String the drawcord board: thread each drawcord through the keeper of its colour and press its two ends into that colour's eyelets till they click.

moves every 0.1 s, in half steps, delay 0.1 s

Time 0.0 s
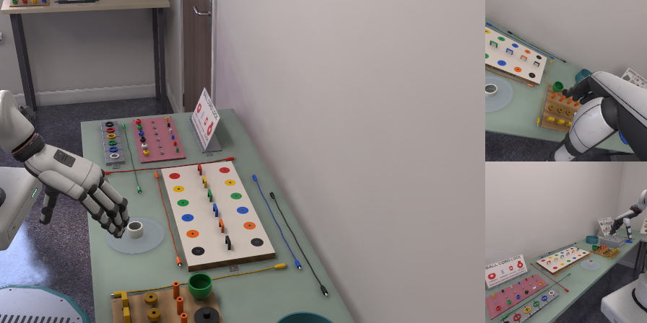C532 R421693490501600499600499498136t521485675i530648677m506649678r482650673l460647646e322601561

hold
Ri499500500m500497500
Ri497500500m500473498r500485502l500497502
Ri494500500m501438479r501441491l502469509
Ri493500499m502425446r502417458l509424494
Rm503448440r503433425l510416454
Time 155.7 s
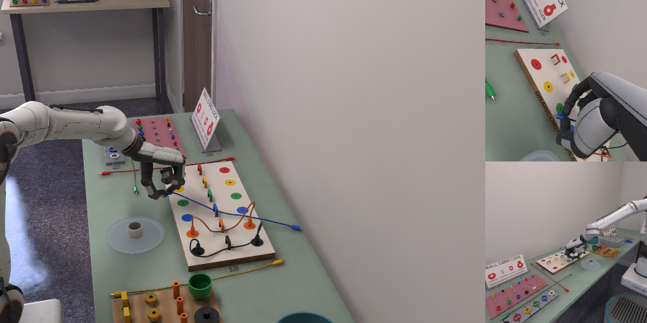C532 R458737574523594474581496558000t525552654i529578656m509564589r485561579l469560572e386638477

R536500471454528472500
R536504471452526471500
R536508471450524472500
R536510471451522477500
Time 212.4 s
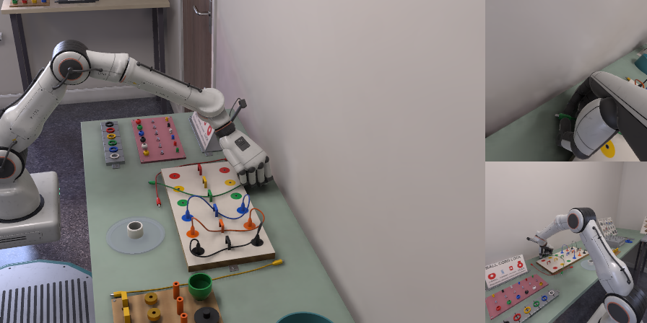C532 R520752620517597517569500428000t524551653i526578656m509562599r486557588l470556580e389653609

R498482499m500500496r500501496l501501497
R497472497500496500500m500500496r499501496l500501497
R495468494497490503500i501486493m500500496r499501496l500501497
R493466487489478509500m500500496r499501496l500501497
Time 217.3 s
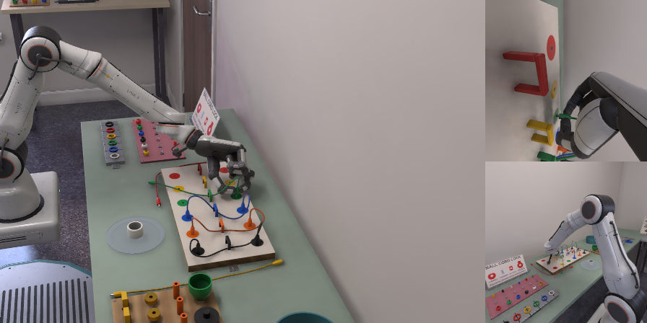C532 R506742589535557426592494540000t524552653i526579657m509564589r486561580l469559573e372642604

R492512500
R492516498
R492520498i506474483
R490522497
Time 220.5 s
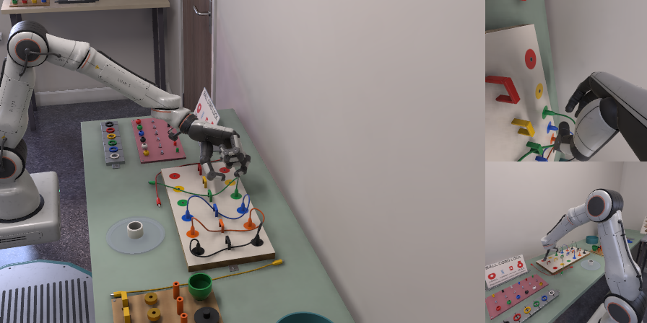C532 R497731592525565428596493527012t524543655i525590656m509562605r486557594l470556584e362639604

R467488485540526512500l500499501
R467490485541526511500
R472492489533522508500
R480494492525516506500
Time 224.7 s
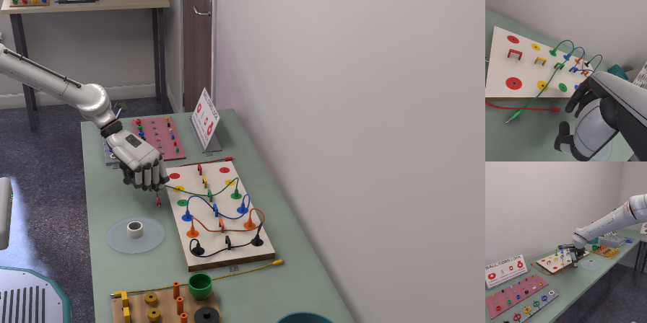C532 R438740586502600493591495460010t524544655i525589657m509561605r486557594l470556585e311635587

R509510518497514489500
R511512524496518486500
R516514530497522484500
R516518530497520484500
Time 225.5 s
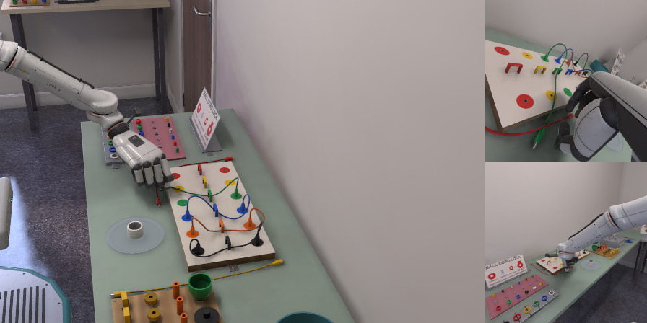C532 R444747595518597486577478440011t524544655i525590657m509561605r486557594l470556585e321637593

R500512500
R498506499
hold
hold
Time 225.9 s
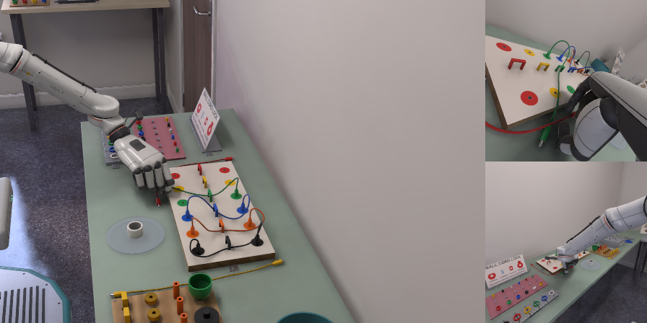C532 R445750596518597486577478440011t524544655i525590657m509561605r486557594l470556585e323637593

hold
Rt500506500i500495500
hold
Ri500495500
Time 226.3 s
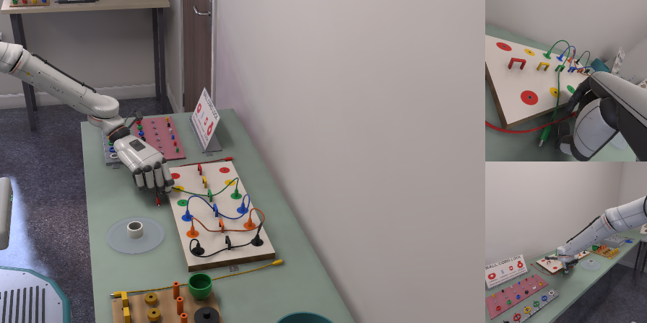C532 R445750596518597486577478440009t524545655i525589657m509561605r486557594l470556585e323637593

Rt500502500i501495500
Rt500502500i501495500
Rt500502500i501495500
Rt500503500i500494500
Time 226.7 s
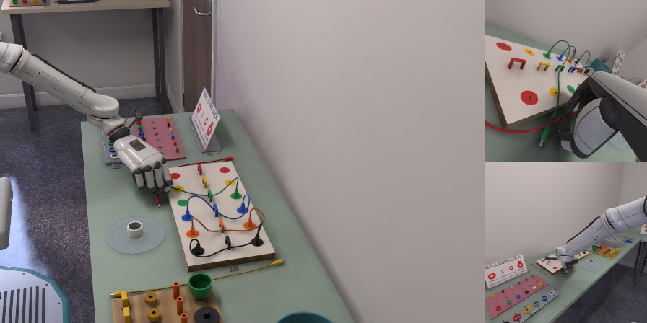C532 R445750596518597486577478440000t524550655i526581657m509561605r486557594l470556585e323637593

Rt500504500i500494500
Rt500504500i500494500
Rt500505500i501494499
Ri501494498
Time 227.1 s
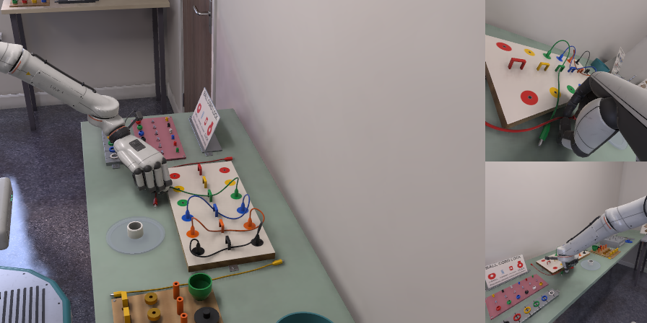C532 R445750596518597486577478440000t524553655i526577658m509561605r486557594l470556585e323637593

Rt500505499
Rt500502498i500498498
Rt500505497i501494496m500501499r500500498l500500499
Rt501508495i502491494m500500496r500500496l501500496
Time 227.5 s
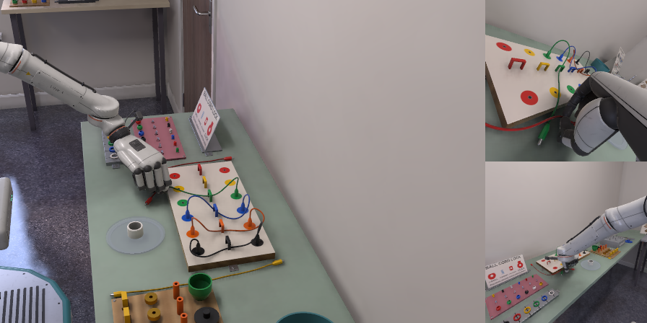C532 R445750596518597486577478440000t524555656i526575658m509561605r486557594l470556585e323637593

Rt501510495i502489494m500500495r500500496
Rm500500495r500500496l501501496
Rm500500495r500500496l501501496
R501496498m500500496r500501496
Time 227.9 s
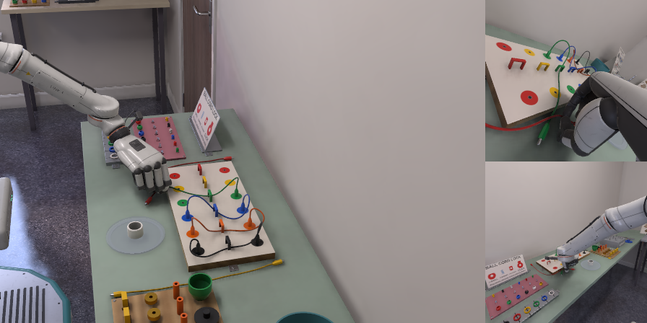C532 R445750596518597486577478440000t525555655i526574657m509562599r486557589l470556580e323637593

R499488497m500500496r500501496l500501497
R496480499500502500500m500500496r500501496l500501497
R492474500m500500496r500501496l500501497
R483474501503504503500m500500496r499501497l500501497
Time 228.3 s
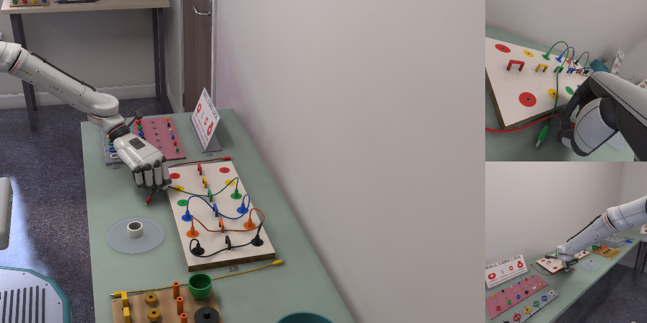C532 R444747596518597486576478439000t525555655i526574657m509562593r486558583l470558575e321637593

R470478503506506508500m500501497r499501497
R457482510509512511500m500502498r499502498l500501498
R445488516512518514500m500502498
R440494523513522512500r500502499
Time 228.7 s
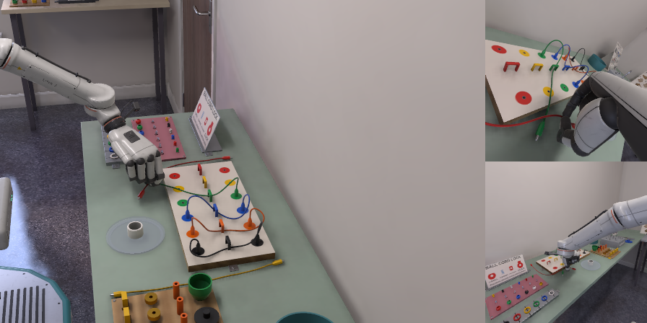C532 R438743597513599490574484434000t525555655i526574657m510563590r486559580l469559573e317636591

R441500530511526512500r500502499
R443504535509530511500
R448506538510530509500
R453510542510532509500
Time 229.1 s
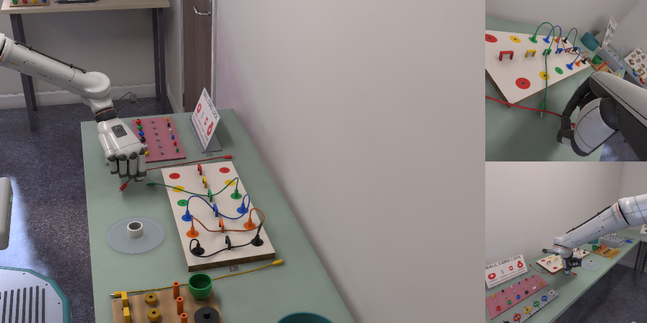C532 R425743604504600497560495420000t525555655i526574657m510564589r486561579l469559572e313635592

R459512544510532507500
R465514544508532507500
R470518543510532507500
R477520541509528505500
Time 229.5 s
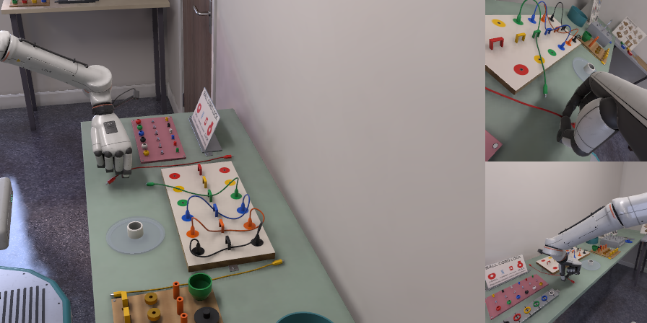C532 R415746615500600504537504407000t525555655i526574657m510564589r486561579l469559572e318636596

R482522532507522504500
R487520521505512504500
R495516509
R497510503
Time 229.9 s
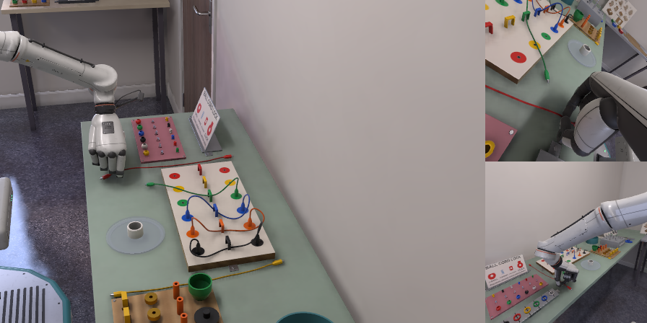C532 R411750622498600508524509403000t525555655i526574657m510564589r486561579l469559572e321638599

hold
hold
hold
hold
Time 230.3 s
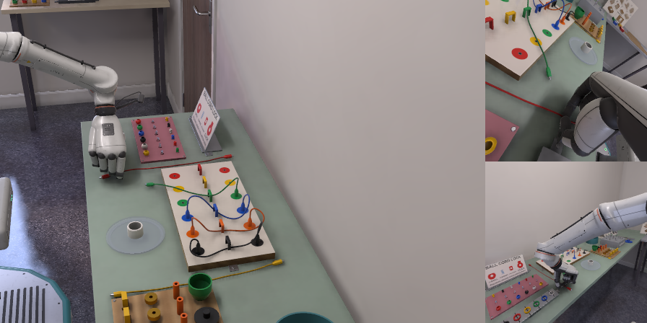C532 R411751622498600509524509403000t525555655i526574657m510564589r486561579l469559572e321638599

hold
hold
hold
hold
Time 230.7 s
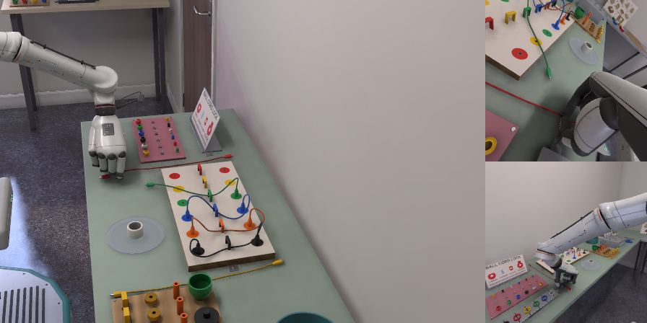C532 R411751622498600509524509403000t525555655i526574657m510564589r486561579l469559572e321638599

hold
Ri502491494m500500501l500500501
Rt500504497i501497496m500500503r500499502l501498503
Rt500496499i499507499m499498510r500497509l501497507
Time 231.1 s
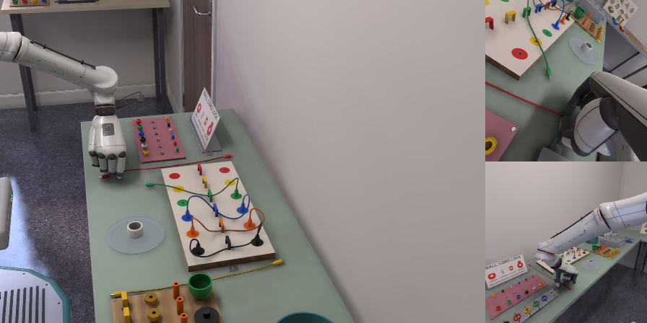C532 R411751622498600509524509403000t525556655i526574657m510564589r486561579l469559572e321638599

Rt500491500i499512500r500497508l501497510
Rt500491501i499512501r500498510
Ri499506500m500500503r500499507l501500505
Rm500500503r500500503
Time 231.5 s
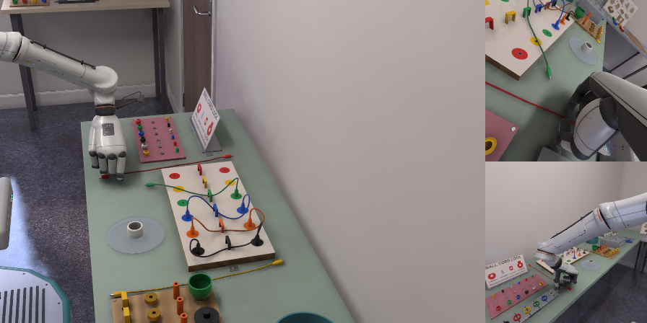C532 R411751622498600509524509403005t525548654i526586657m509562598r486557589l469555582e321638599

Rm500500503r500500502
R499496497i500499500m500500503r500500501l500500501
R499488497t500501500m500500503
R501478496m500500503
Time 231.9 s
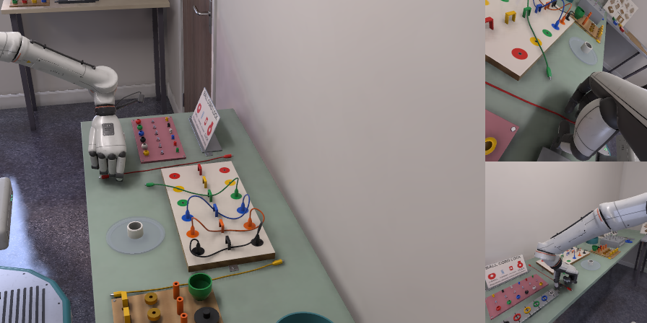C532 R411751622498600509524509403007t524546655i525587657m509562602r486557594l470556585e321637598

R504468493501492498500m500500503
R507462490501480498500
R512466487501462498500
R519470487501450496500
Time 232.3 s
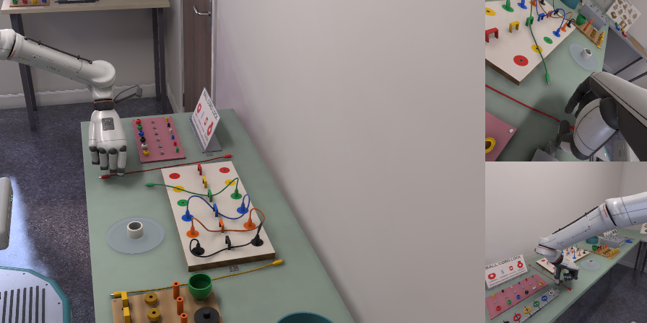C532 R412744620498600509535509407006t525547655i525587657m509561605r486557594l469556585e315636595

R521474486504444495500
R521476486504442495500
R524480484504442495500
R524484484504442495500
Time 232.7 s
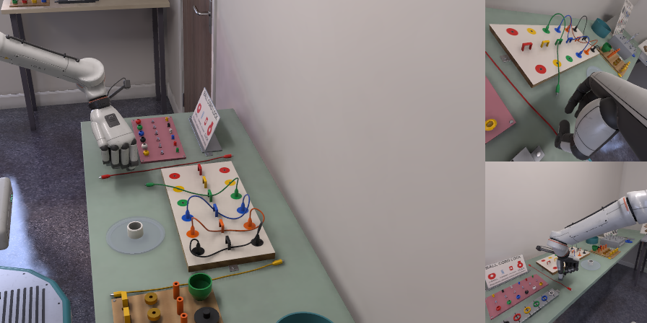C532 R417739618496600509567509426006t525547655i525587657m509561605r486557594l469556585e308634589

R526490483505444497500
R526494485505446497500
R521496486504456495500
R516498488504468495500
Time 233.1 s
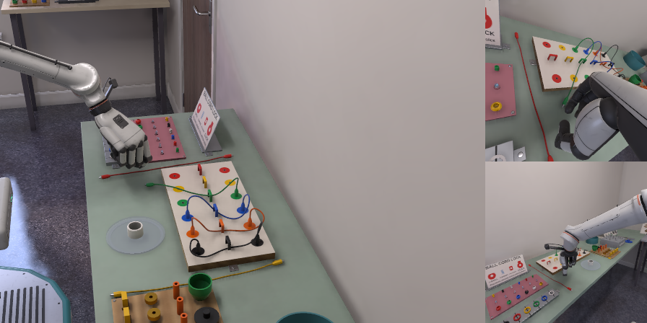C532 R423737615493599510592510462006t525547655i525587657m509561605r486557594l469556585e302634586

R514500490505472497500
R516500490504472499500
R516498490503472499500
R513498492503472499500
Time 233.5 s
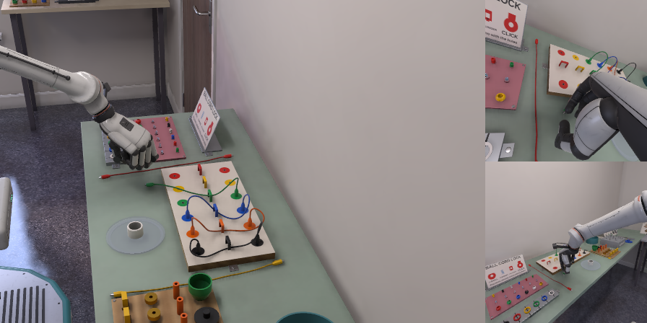C532 R427737612492599510599509488006t525547655i525587657m509561605r486557594l469556585e304634586

R513500492504472499500
R516498490504472499500
R516500490503472499500
R514500490503472499500
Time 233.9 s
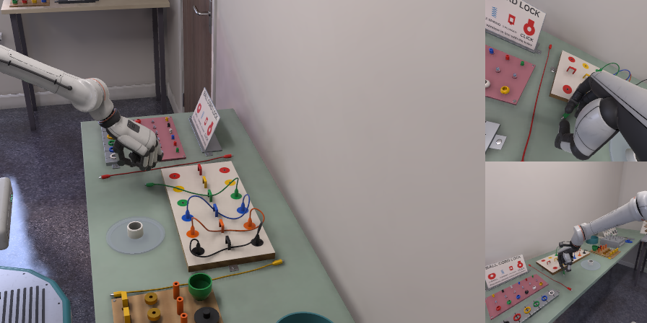C532 R429737611490599510599509508006t525547655i525587657m509561605r486557594l469556585e307634586

R513500492504472501500
R515498492504470501500
R515498492503470499500
R513498492503472499500
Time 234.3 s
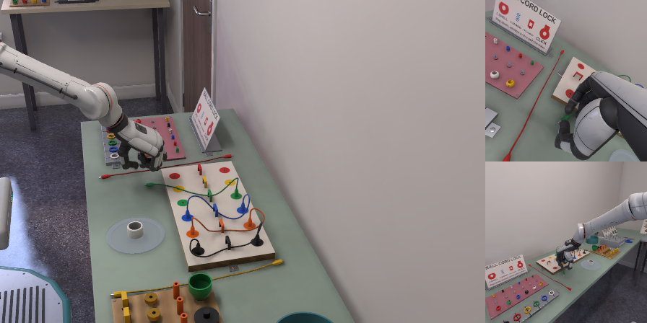C532 R433737609488599509594509532006t525547655i525587657m509561605r486557594l469556585e315635586

R514498490504472501500
R516500490504468501500
R521502488504458501500
R526504485506448502500
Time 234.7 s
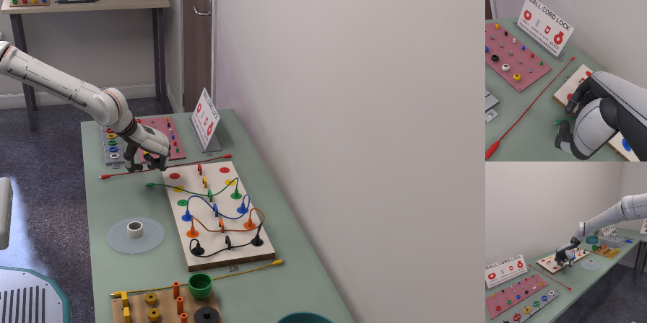C532 R436737607486599507586508551006t525547655i525587657m509561605r486557594l469556585e322637585

R528510484509444499500
R526516485514446496500
R523526486519448493500
R521530486521452494500
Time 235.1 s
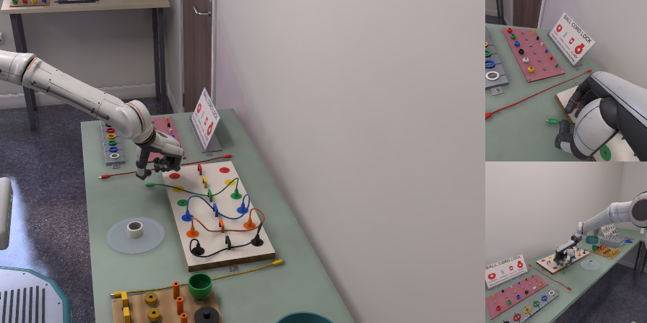C532 R443739604485599508554501584006t525547655i525587657m509561605r486557594l469556585e344646579

R516526490518462495500
R509518492513474498500
R503508497506488500500
hold
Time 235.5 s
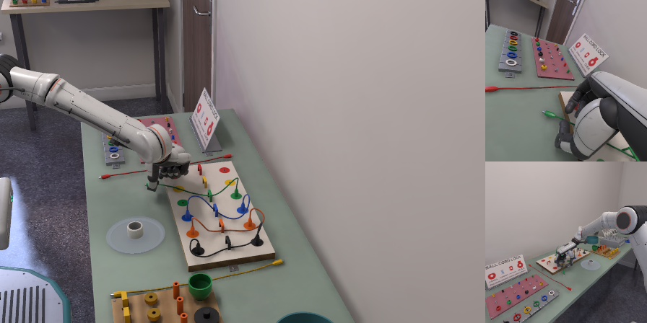C532 R446744602486598515531490595006t525547655i525587657m509561605r486557594l469556585e354653576

hold
R490502505496498501500t500497500i500503500
R482506511493494502500
R476512518489490503500t500497500
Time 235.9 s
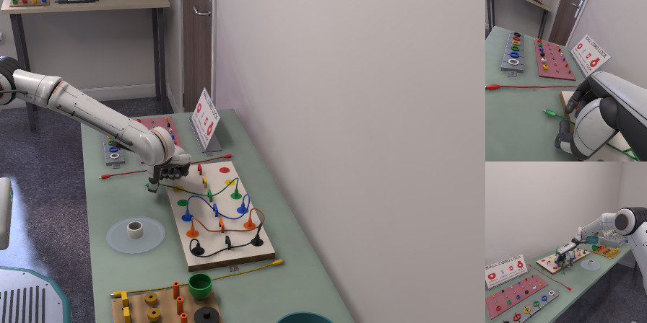C532 R445745603485598514529491595008t524545655i525589657m509562605r486557594l469556585e354653577

R473516521486490504500
R480516517491492503500
R488516511496496501500
R494514505498498499500
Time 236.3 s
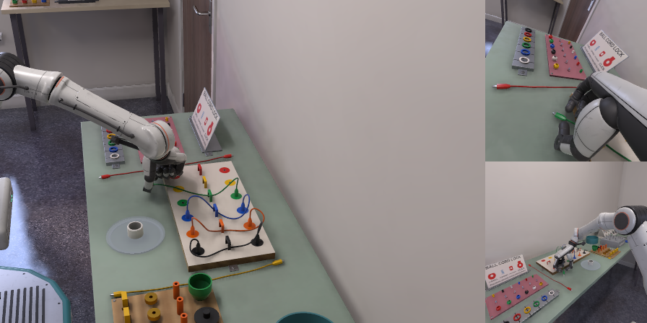C532 R441749606482598505523499597011t524544655i525590657m509562606r486557594l469556585e353652580

R497510501
R500504500500500500500
hold
hold
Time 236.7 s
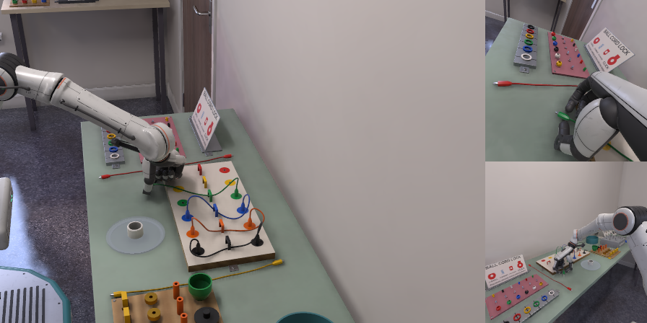C532 R440751607482598504522500598011t524544655i525590657m509562606r486557594l469556585e354652580

hold
Rt500507500i500495500
hold
Rt500505500i500495500
Rt500502500i501495500
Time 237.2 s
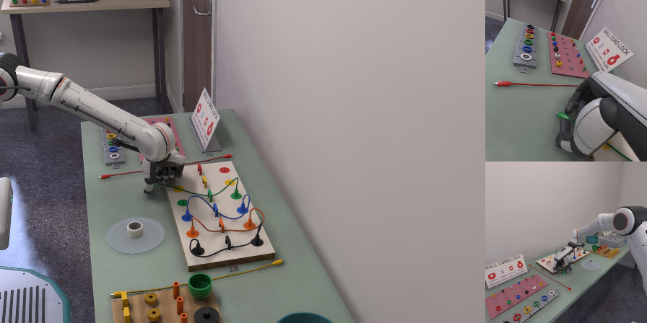C532 R440751607482598504522500598003t524550655i525586657m509562605r486557594l469556585e354652580

Rt500501500i501495500
Rt500502500i501494500
Rt500503500i500494500
Rt500501499i500498499
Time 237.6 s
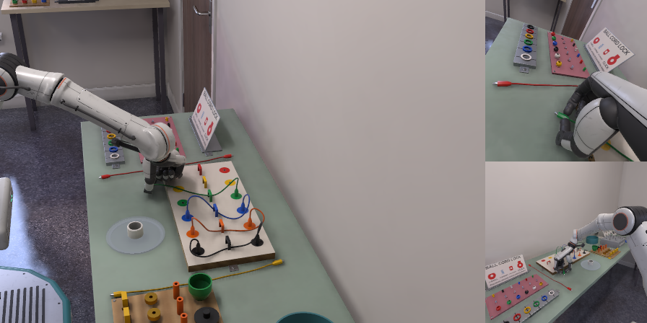C532 R440751607482598504522500598000t524551655i526580658m509562605r486557594l469556585e354652580

Rt501507496i501493495m500500497r500500497l501500497
Rt502512493i503489492m500499495r500500496l501501496
R497494501t502514493i503487492r500500496
R497486501t502514494i502487493m500500495r500500496l501501496
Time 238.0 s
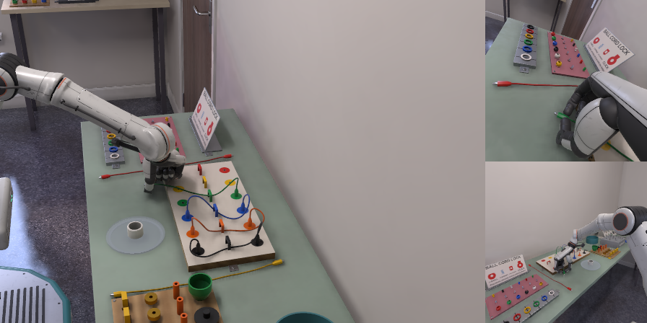C532 R440751607482598504522500598000t524553653i528579656m509561601r486557590l470557581e354652580

R499476497501502498500m500500495r500500496
R501468496499506496500m500500496r500501496l501501497
R507468490497514491500m500500496r500501496l500501497
R514470483495526482500m500500496r500501496l500501497
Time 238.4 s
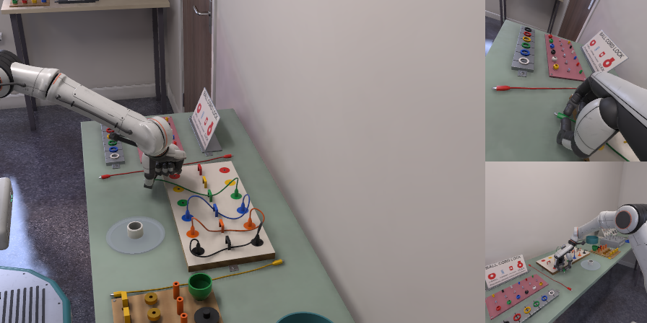C532 R442745606486599504527500596000t524553654i526578656m509561595r486558585l470558577e349649580

R518474476491538474500m500500496r499501496l500501497
R521476473487544469500m500501497r499501497l500501497
R523478472483546467500
R523478472479546466500m500502498r500502498
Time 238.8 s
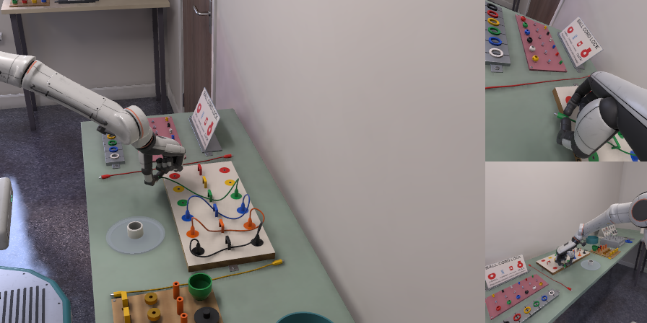C532 R447741600504600499552499585000t524553654i526578656m509562591r486559581l469559573e337642581

R523480474477542468500
R522484476473536471500
R522490477475530473500
R515492486481520480500
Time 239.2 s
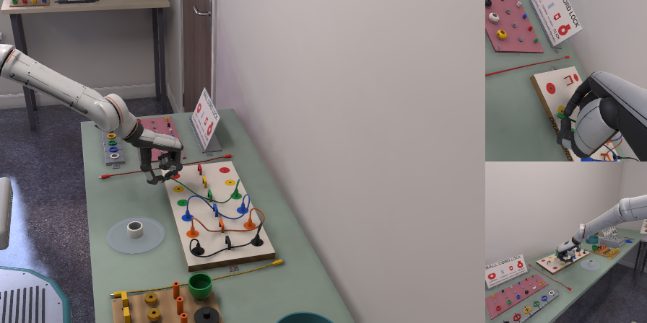C532 R454737593523594476577498564000t524553654i526578656m509563590r486560580l469559573e321637585

R509496492485512487500
R507498492488508490500
R507498492488508490500
R507498492488508492500
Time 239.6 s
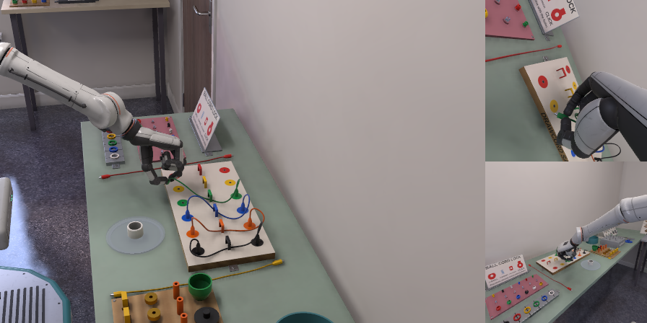C532 R456736590528590465582497557000t524553654i526578656m509563590r486560580l469559573e319636586

R506498495490506493500
R506500495494506494500
R504498495495504496500
R501498496495504496500
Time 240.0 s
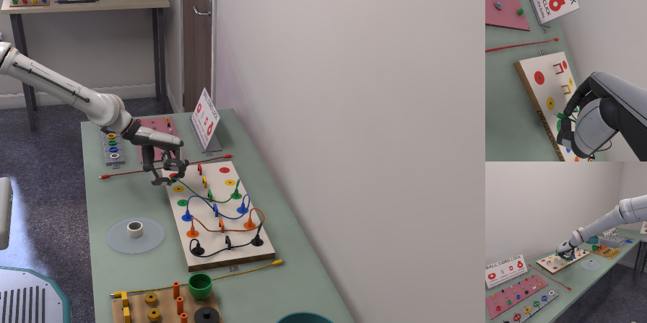C532 R458736589530586459584496554000t524553654i526578656m509563590r486560580l469559573e320636587

R501498496495504496500
R504498495493504496500
R504498495493504496500
R502500494495504496500
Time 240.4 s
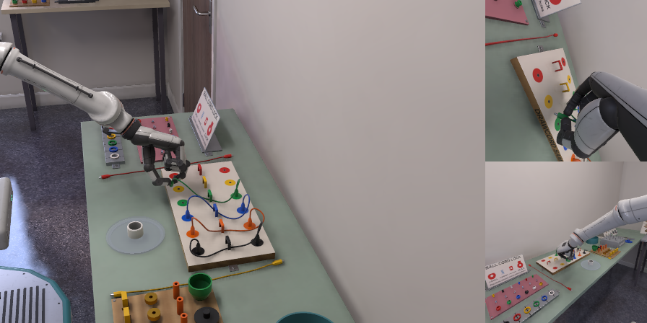C532 R459736588531584455586496552000t524553654i526578656m509563590r486560580l469559573e320636587

R502498494495502496500
R503498497495502496500
R503498497493504496500
R504500495493504496500
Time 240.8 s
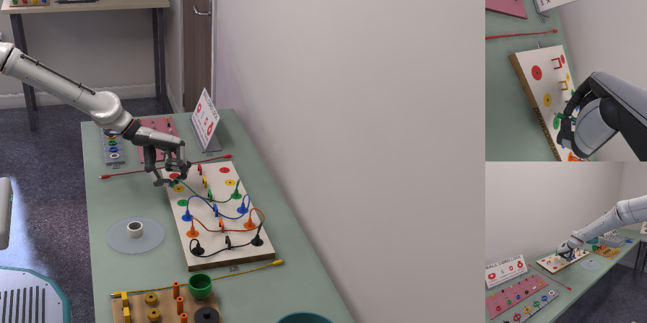C532 R460736587532581450587496549000t524553654i526578656m509563590r486560580l469559573e321637588

R504500495493504496500
R504500493491504495500
R507500492489506495500
R507500492490506493500
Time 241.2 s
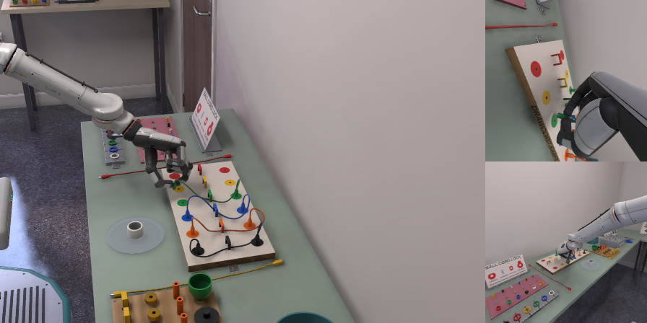C532 R461736585532576444589496546000t524553654i526578656m509563590r486560580l469559573e322637589

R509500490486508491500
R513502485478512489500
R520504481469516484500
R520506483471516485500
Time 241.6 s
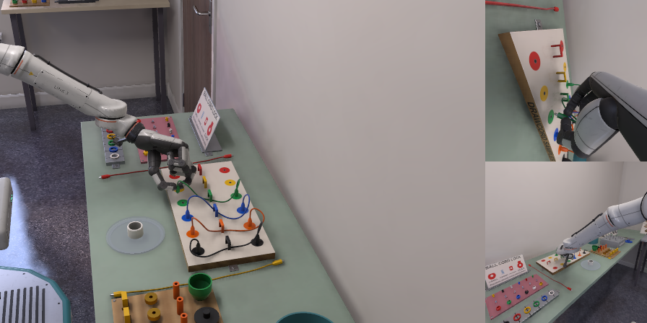C532 R464736582532567433592496540000t524553654i526578656m509563590r486560580l469559573e325638590

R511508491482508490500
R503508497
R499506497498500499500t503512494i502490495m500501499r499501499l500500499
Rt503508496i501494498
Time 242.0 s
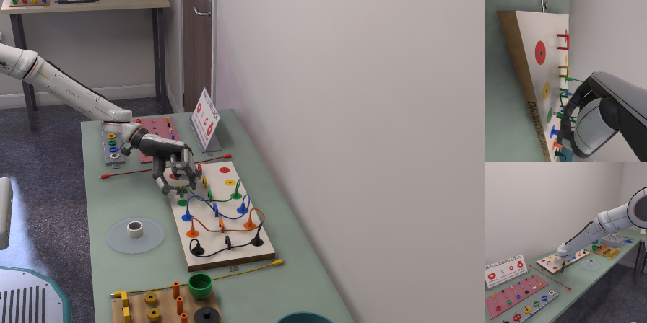C532 R466738580532557425593494535000t524553654i526578656m509564589r486560580l469559573e333641593

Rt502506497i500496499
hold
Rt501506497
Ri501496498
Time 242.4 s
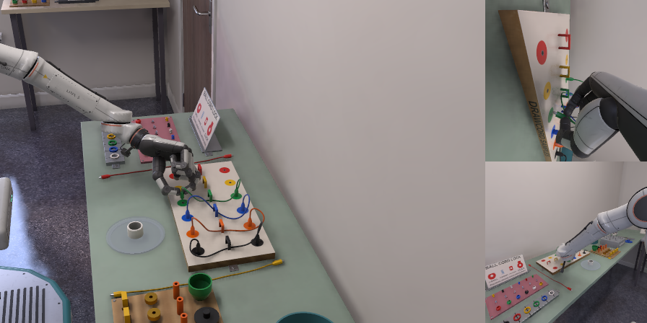C532 R466738580532557425593494535000t525553654i526578656m509564589r485561579l469559572e333641593

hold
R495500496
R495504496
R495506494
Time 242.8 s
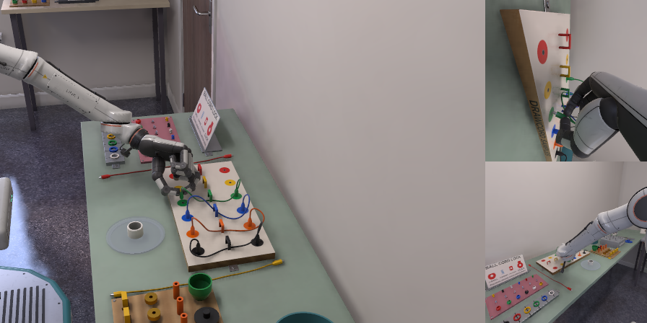C532 R466739579532557425593494535000t525553654i526578656m509564589r485561579l469559572e332641593

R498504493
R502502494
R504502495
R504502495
